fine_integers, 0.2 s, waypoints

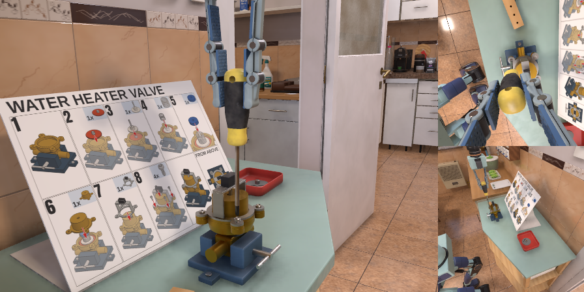R 443 264 1113, 0 0 -100, 100 -4 0, 31. Base. Camera 240 718 1157, 44 -87 -23, -90 -44 -3
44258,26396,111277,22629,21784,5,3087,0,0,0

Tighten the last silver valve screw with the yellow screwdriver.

44244,26351,111251,16318,26839,5,2208,-11,5,0
